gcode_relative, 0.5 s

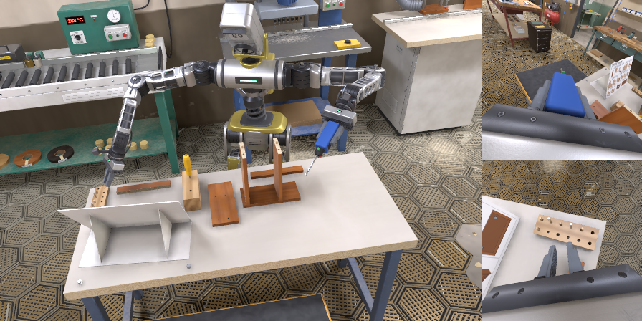R 482 -582 100, 38 -38 -84, -70 -71 0, 20. L 501 338 405, 82 -40 -40, -43 -90 1, 42. Base. Camera 1627 316 1194, -76 -19 -62, -19 98 -7

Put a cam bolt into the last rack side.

T1 G91 G1 X-5.7 Y-24.8 Z-11.1 A-0.7 B-1.2 C-3.7 S20.0
T2 G91 G1 X0.0 Y0.0 Z0.0 A0.0 B0.0 C0.0 S31.7
